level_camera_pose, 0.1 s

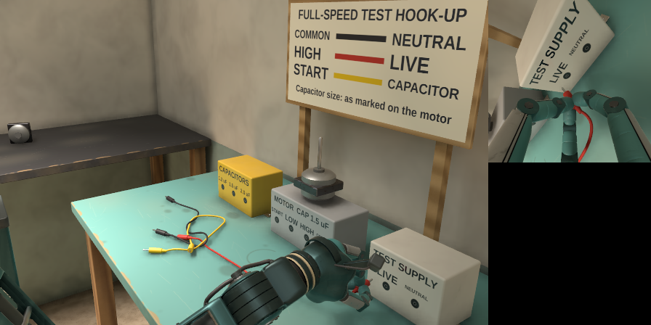R 192 436 653, 65 55 52, -43 83 -35, 2, tips 0 -2 147, 11 6 151, -11 6 151. Base. Camera 1341, 0 32 95, 100 0 0
R548609413565555552457583465002t500500500i500500500m500500500 B500500500

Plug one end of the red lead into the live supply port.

R550612413565561545450579465000t500503498i484491490m518490489
